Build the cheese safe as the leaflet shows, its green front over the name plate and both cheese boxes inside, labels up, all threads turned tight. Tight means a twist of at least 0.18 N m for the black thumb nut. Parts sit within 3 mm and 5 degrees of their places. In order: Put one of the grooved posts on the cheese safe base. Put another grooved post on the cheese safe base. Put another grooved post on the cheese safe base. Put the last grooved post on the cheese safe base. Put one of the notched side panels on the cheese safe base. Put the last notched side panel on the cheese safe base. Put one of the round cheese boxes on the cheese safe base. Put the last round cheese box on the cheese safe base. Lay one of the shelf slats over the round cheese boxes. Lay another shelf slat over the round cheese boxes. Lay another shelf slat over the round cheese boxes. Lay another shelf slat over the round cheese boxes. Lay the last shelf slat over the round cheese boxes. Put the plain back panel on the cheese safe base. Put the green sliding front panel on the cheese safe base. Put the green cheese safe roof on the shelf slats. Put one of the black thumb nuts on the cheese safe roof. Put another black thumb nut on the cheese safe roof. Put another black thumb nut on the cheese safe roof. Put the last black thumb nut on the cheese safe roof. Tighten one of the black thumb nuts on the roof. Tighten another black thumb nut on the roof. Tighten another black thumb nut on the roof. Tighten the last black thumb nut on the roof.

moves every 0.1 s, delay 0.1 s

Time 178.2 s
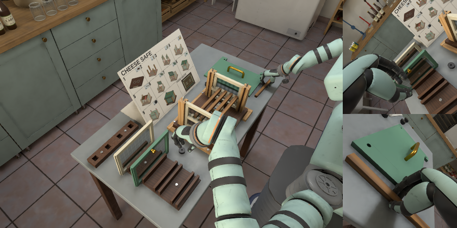C549 R624719498501600501425500566010t512527604i520550605m505550605e701632471 L510653358500600500579500439018t512476605i520445605m505445605e537624270

R500490499i498493498m500494498
R498481498t501513496
R491472494
R483466490
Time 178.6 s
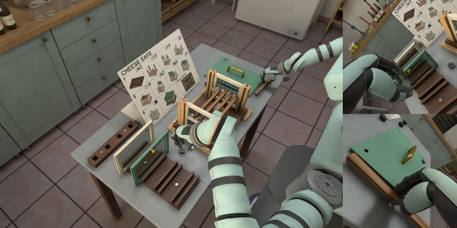C549 R623714498501600501425500566009t512528604i520550606m506550605e703631470 L510653358500600500579500439018t512476605i520445605m505445605e537624270

R475460486
R471455483
R469453482499499500500
R469453482
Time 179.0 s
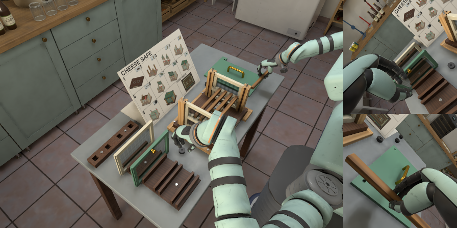C549 R612696491501600501425500566009t512528604i519550606m506550605e702630471 L510653358500600500579500439018t512476605i520445605m505445605e537624270

R469453482
R469455482500499500500
R471463483e471490510
R471471483500499501500
